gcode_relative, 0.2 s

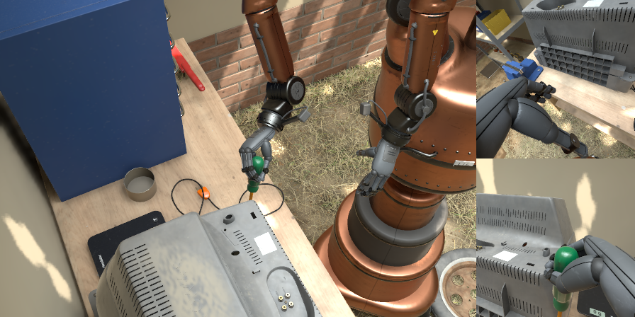R 409 -381 356, 68 39 -62, 64 -72 25, 0, tips 14 36 101, 19 45 102, 6 44 104, -8 37 47. L 290 -171 310, -7 -45 -89, -94 -27 21, 81, tips 13 10 103, 18 -89 104, 3 -89 105, -11 -90 102. Camera 1044 -200 1384, -53 -20 -82, -33 94 -1

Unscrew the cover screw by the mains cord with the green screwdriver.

T1 G91 G1 X2.6 Y0.5 Z0.3 A0.9 B1.4 C0.5 S0.0
